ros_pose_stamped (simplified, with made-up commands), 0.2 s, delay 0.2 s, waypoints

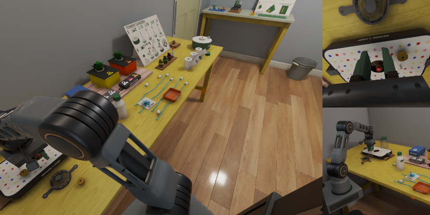R 496 222 82, 1 0 -100, -22 98 0, 26. Base. Camera -4 106 588, 49 -53 -69, -73 -68 0
pose: {position: {x: 0.4965, y: 0.2221, z: 0.0820}, orientation: {x: -0.110, y: 0.994, z: -0.002, w: 0.003}}
gripper: {position: 0.0258}
base: {forward: 0.0000, left: 0.0000, turn_left: 0.000}

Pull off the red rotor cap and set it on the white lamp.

pose: {position: {x: 0.5606, y: 0.2337, z: 0.0670}, orientation: {x: -0.111, y: 0.994, z: -0.001, w: 0.005}}
base: {forward: -0.0001, left: 0.0000, turn_left: 0.001}
